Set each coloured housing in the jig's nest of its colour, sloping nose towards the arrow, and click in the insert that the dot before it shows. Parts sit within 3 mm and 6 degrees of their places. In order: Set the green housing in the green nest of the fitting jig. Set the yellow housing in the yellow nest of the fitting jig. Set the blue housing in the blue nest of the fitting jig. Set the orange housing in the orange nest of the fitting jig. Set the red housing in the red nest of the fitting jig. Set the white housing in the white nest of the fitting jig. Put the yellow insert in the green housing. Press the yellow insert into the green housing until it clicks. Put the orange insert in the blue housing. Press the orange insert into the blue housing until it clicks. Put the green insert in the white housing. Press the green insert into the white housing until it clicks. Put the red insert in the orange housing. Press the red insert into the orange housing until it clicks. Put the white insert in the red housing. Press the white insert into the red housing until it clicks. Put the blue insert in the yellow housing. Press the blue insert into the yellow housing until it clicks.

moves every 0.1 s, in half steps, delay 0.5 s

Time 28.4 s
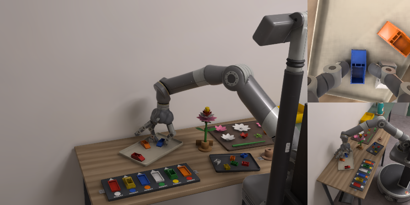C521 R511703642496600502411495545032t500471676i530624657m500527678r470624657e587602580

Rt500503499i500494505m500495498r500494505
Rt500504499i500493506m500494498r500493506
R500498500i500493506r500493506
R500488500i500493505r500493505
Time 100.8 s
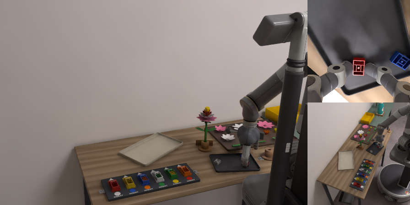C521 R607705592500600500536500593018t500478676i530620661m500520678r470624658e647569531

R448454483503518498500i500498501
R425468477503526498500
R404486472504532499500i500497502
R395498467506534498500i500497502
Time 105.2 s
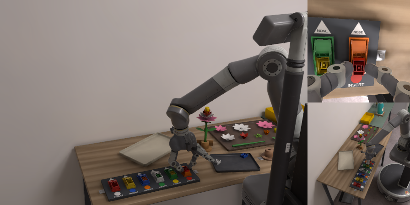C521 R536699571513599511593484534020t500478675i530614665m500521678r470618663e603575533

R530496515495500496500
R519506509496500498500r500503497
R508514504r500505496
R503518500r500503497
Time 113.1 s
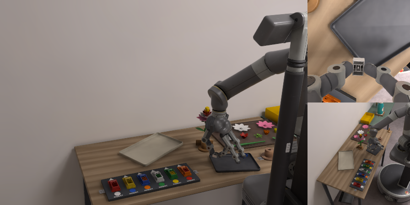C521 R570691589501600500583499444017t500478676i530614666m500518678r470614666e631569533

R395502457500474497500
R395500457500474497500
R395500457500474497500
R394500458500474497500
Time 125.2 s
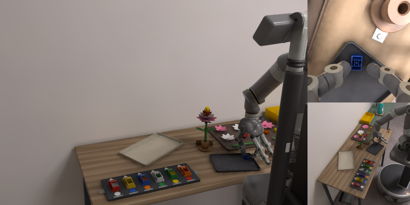C521 R613701606501600500565499424027t500474676i530623659m500524678r470625657e636569535

R498518501
R500514500
hold
hold
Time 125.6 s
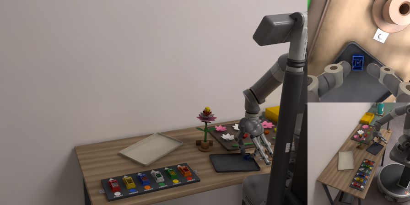C521 R613701606500600500565500424027t500474676i530623659m500524678r470625657e636569534

Rt500503500i500502498m500496500
Rt500504500m500495500
hold
Rt500504500m500495500
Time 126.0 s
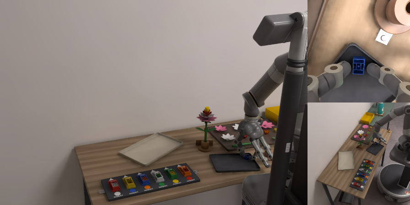C521 R612705607500600500565500424027t500474676i530623659m500524678r470625657e633569536

R499502498t500504500
Rt500502500i500502498m500497499r500499501
Ri500499500m500497499r500497503
Rt500502499i500498501m500496498r500495504
Ri500499501m500496499r500495504
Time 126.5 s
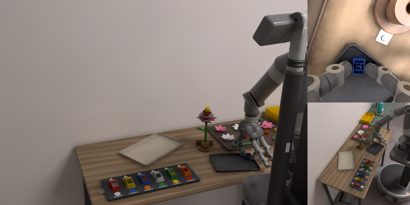C521 R612705607500600501565500424020t500477676i530622659m500520678r470625657e633569536

Ri500501499
Rr500495504
R500500500i500501499r500494504
R500486500i500498501m500497499
R499470498i500496503r500497502
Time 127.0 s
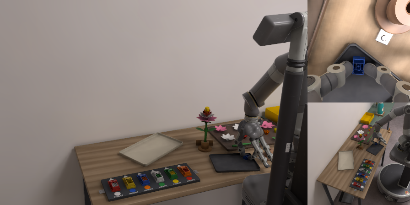C521 R612705607500600501565501424017t500478676i530618663m500518678r470622659e633569536

R491452494500498500500
R476444490499494498500i500497502e540500474
R453450482499488498500e530500484
R430464471498482497500e511500492
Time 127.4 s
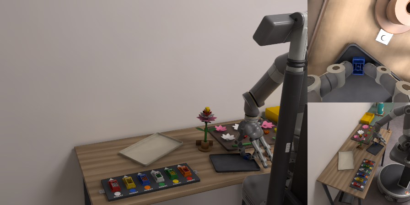C521 R612705607500600501565500424017t500478676i530618662m500518678r470616664e633569536

R409482462498476497500
R393494456498472497500
R389500454498472497500
R388502452498472497500
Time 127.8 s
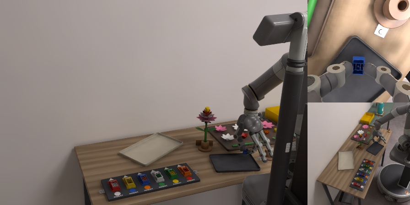C521 R610695605500600500567500426017t500478676i530614665m500518678r470613666e641569531

R390502453498472497500
R390500453499470498500
R389500451499470498500
R389502454499472498500
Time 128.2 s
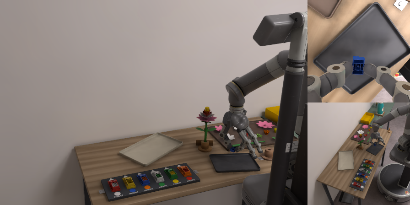C521 R591690597503600500579497438017t500478676i530613666m500518678r470613666e639569531

R389502454499472498500
R389500454499472498500
R389500451499472498500e424522493
R390502453500470497500e423526491
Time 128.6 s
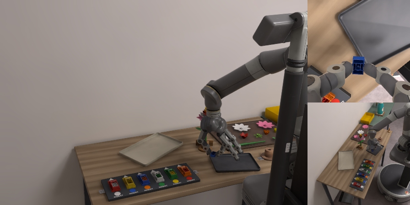C521 R566690587507600500590494457017t500478676i530613666m500518678r470613666e626569534

R390500453502470499500e425528495
R390500456502472499500
R389500454502472499500
R390502453502472499500
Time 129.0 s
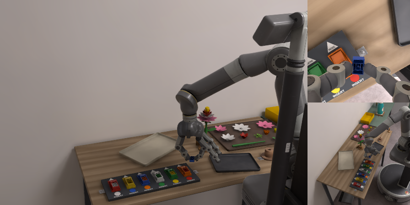C521 R541690576510600501597491478017t500478676i530613666m500518678r470613666e610573535

R392506454502472499500
R392510454502472499500
R401518458502474499500
R418522465502478499500
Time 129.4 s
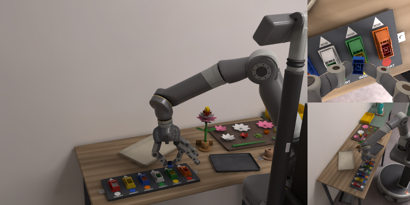C521 R516690565512599505599488501017t500478676i530613666m500518678r470613666e592579533

R442518477501486502500
R466512487500492503500
R487504495
hold
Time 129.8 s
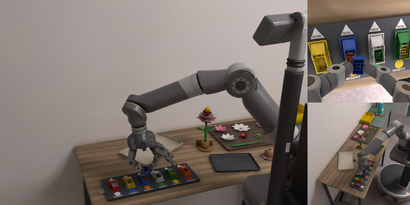C521 R491691555514599509596485522017t500478676i530613666m500518678r470613666e574591531

R500500500
hold
hold
R502502503
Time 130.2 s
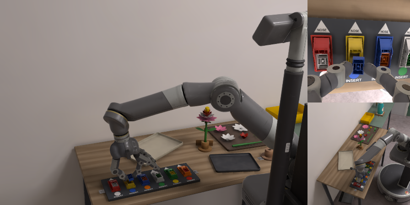C521 R478695549513598511593484534017t500478676i530613666m500518678r470613666e563602529

R502506503500500503500
R501508502
R501508502
R500506500
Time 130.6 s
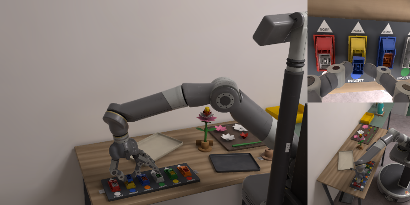C521 R477696548513599511593484534017t500478676i530613666m500518678r470613666e563602529

R499504498
R499502498
R500504500
R502504499
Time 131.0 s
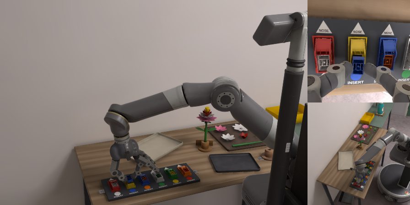C521 R477697549511599511593486534017t500478676i530613666m500518678r470613666e564601530

R503502498
R503502498
R502502499
R500502500
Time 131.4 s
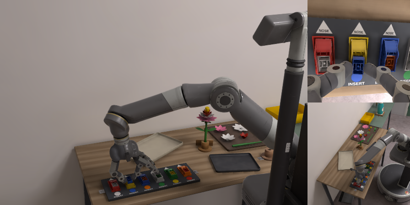C521 R477698549512599511593486534017t500478676i530613666m500518678r470613666e563602530

hold
hold
Rm500498499
R500502500t500501500m500499500
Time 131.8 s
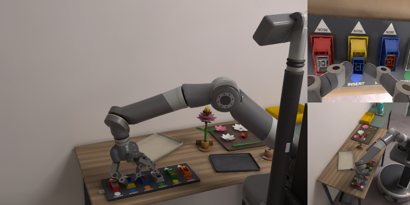C521 R477699548512599511593486534017t500478675i530613666m500518678r470613666e563602530

Rt500499500m500501500
R500500500t500497500m500502500
R500498500t500496500m500503500
R501494502t500495500m500504500
R508486504499500498500t500490500i500506496m500511500r500505496
R515478507498500497500i500508494r500508494
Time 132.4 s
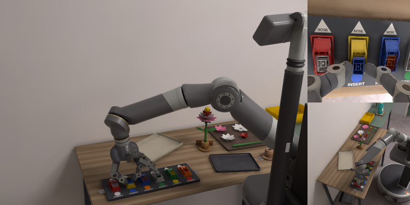C521 R477699548511599511593486534017t500478675i530613666m500519678r470613666e563602530

R525478514497500495500i500509493r500509493
R533486518495500493500i500506495r500507495
R529496516495500493500i500504496
R517506510497500495500i500502498r500502498
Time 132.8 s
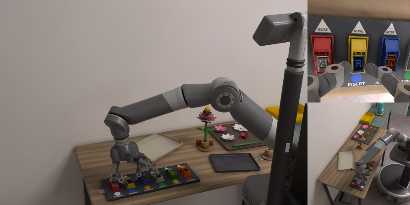C521 R477699548512599511593485534023t500475675i530613666m500521678r470613666e563602530

R510514503r500501499
R503520500
R500520500
R500522500
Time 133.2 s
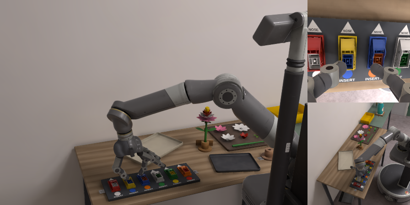C521 R483695551515599508592483534041t500467675i530622659m500531678r470622659e566599531

R503528500t500498501
R504534502t500497502
Rt500495503
R507530503t500493504
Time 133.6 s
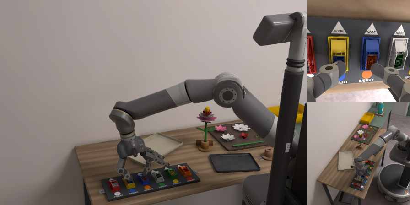C521 R485697552517598507592482535041t500466675i530624657m500531678r470624657e566599532

Rt500491504
Rt500490505
R510526503t500485505m500504500
R508512504t500473504m500513500
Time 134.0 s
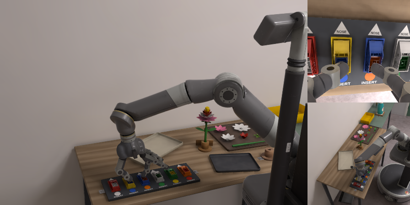C521 R484698552514599506592485535037t500471673i530624657m500531678r470625657e566599533

R507490503t500468503m500514500
R503456500t500468502
R503424500500500497500t500475500
R515406514500500500500t500500499
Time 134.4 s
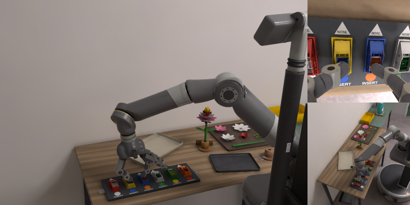C521 R484698552513599506593485535037t500471674i530624657m500531678r470625657e566598533

R531412527500500503500t500511499
R549434541497500507500t500514499
R567456556494500509500
R578478568495500511500
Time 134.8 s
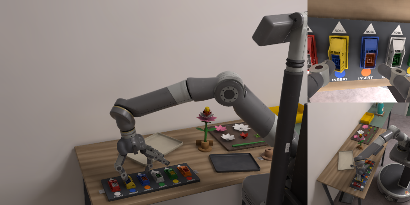C521 R485692552516599506592483535078t500443677i530624657m500544678r470625657e567598532

R581492570496500512500
R575498564495500511500
R565500557496500508500
R545502539497500507500
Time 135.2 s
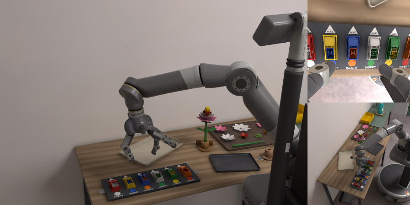C521 R493675560512599505593487535073t500449676i530624657m500545678r470625657e578589534

R527500520
R513498511
R502500503
hold
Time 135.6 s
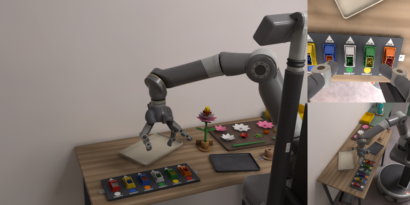C521 R510673574503600501593497535070t500452676i530624657m500545678r470625657e595578538

hold
hold
hold
hold
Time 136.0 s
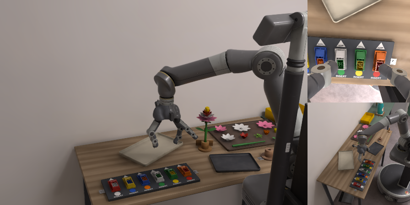C521 R515673579500600500593500536070t500452676i530624657m500545678r470625657e601576539

hold
hold
hold
hold
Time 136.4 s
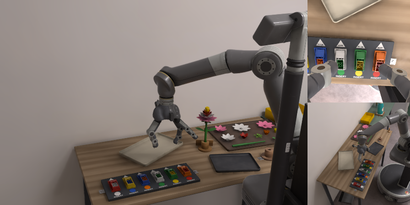C521 R515673579500600500593500536070t500452676i530624657m500545678r470625657e601576539

hold
hold
hold
hold
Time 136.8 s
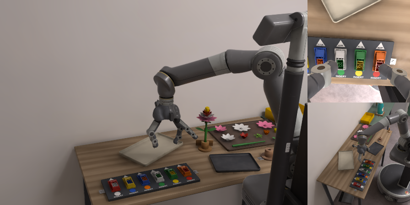C521 R515673579500600500593500536070t500452676i530624657m500545678r470625657e601576539

done
